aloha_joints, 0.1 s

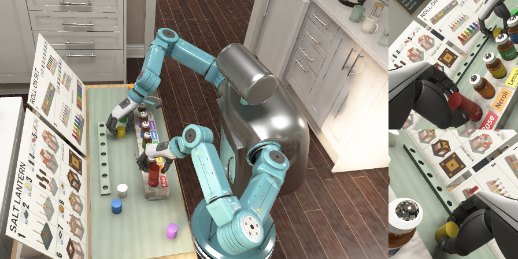R joints 124 41 -98 116 67 -65 62, 575 -103 44, 6 2 -100, 94 34 6, 30, tips 16 23 124, 21 69 125, 4 68 125. L joints 116 55 -68 131 79 -86 57, 489 161 121, 6 -3 -100, -93 35 -7, 39, tips 15 -18 124, 21 -71 126, 4 -72 126. Torso joints 137. Base. Camera 641 880 996, -25 -69 -68, -97 22 13
[2.032, 0.956, -1.191, 2.292, 1.380, -1.495, 0.988, 0.40, 0.015, -0.018, 0.124, 0.021, -0.071, 0.126, 0.004, -0.072, 0.126, 2.167, 0.714, -1.710, 2.016, 1.177, -1.131, 1.086, 0.32, 0.016, 0.023, 0.124, 0.021, 0.069, 0.125, 0.004, 0.068, 0.125, 0.137, 0.000, 0.000, 0.000]

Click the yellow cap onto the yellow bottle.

[2.059, 0.988, -1.154, 2.266, 1.446, -1.510, 0.928, 0.53, 0.015, -0.014, 0.124, 0.020, -0.079, 0.126, 0.004, -0.079, 0.125, 2.167, 0.713, -1.710, 2.016, 1.177, -1.132, 1.087, 0.24, 0.015, 0.027, 0.124, 0.021, 0.065, 0.125, 0.004, 0.063, 0.125, 0.137, 0.000, 0.000, 0.000]
